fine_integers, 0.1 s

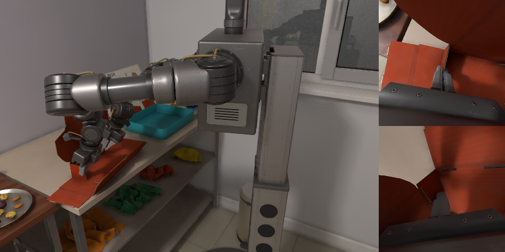R 593 -42 44, 50 15 -86, -87 11 -48, 0. L 578 135 41, 39 -5 -92, -12 -99 0, 2. Base. Camera -32 982 649, 20 -89 -40, -98 -22 -1
59250,-4151,4439,-17970,19304,-3286,0,57816,13460,4135,30491,-1905,6167,177,0,0,0

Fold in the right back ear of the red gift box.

59361,-4085,4421,-17945,19289,-3293,17,58477,13383,2532,30508,-2043,5936,0,2,0,-7
